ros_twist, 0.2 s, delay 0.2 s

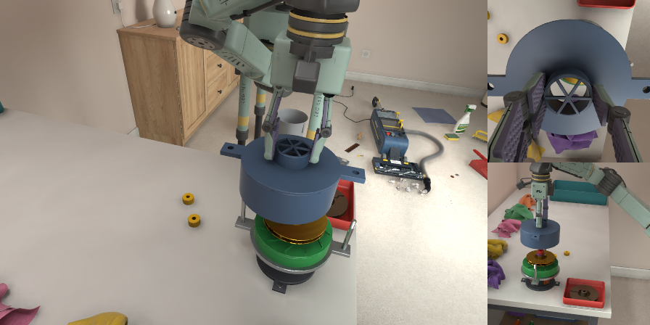R 745 140 262, 0 -1 -100, -7 100 -1, 50. Base. Camera 1104 176 489, -77 -23 -59, -32 95 4

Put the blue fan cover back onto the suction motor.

twist: {linear: {x: -0.002, y: 0.009, z: -0.144}, angular: {x: 0.00, y: 0.00, z: 0.00}}
gripper: {position: 0.041}
cmd_vel: {linear: {x: 0.000, y: 0.000}, angular: {z: 0.00}}
